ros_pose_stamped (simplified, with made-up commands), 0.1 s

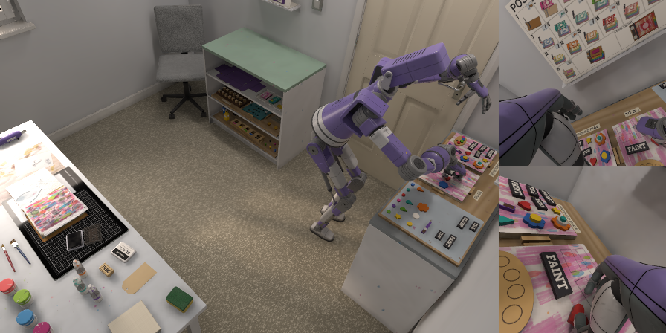R 548 39 39, 0 0 -100, 92 39 0, 19, tips 17 23 107, 17 71 107, 6 43 74, -10 40 66. L 477 162 398, 0 0 -100, -100 0 0, 96, tips 15 12 123, 21 -106 124, 4 -106 125, -13 -107 122. Base. Camera 321 -1618 1440, -37 59 -72, 84 54 1
right_pose: {position: {x: 0.5478, y: 0.0388, z: 0.0391}, orientation: {x: -0.551, y: -0.834, z: 0.001, w: 0.001}}
right_gripper: {position: 0.0190}
right_thumb: {thumb_x: 0.0168, thumb_y: 0.0229, thumb_z: 0.1067}
right_index: {index_x: 0.0168, index_y: 0.0706, index_z: 0.1075}
right_middle: {middle_x: 0.0063, middle_y: 0.0432, middle_z: 0.0739}
right_ring: {ring_x: -0.0103, ring_y: 0.0398, ring_z: 0.0655}
left_pose: {position: {x: 0.4767, y: 0.1620, z: 0.3984}, orientation: {x: -0.707, y: 0.707, z: 0.001, w: 0.001}}
left_gripper: {position: 0.0960}
left_thumb: {thumb_x: 0.0151, thumb_y: 0.0120, thumb_z: 0.1231}
left_index: {index_x: 0.0211, index_y: -0.1057, index_z: 0.1242}
left_middle: {middle_x: 0.0040, middle_y: -0.1062, middle_z: 0.1253}
left_ring: {ring_x: -0.0125, ring_y: -0.1069, ring_z: 0.1215}
base: {forward: 0.0000, left: 0.0000, turn_left: 0.000}

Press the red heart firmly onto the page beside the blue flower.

right_pose: {position: {x: 0.5649, y: 0.0178, z: 0.0586}, orientation: {x: -0.581, y: -0.814, z: 0.001, w: 0.000}}
right_gripper: {position: 0.0060}
right_thumb: {thumb_x: 0.0173, thumb_y: 0.0332, thumb_z: 0.1065}
right_index: {index_x: 0.0178, index_y: 0.0604, index_z: 0.1080}
right_middle: {middle_x: 0.0064, middle_y: 0.0432, middle_z: 0.0740}
right_ring: {ring_x: -0.0103, ring_y: 0.0398, ring_z: 0.0660}
left_pose: {position: {x: 0.4766, y: 0.1619, z: 0.3988}, orientation: {x: -0.707, y: 0.707, z: 0.001, w: 0.001}}
base: {forward: 0.0001, left: 0.0001, turn_left: 0.000}
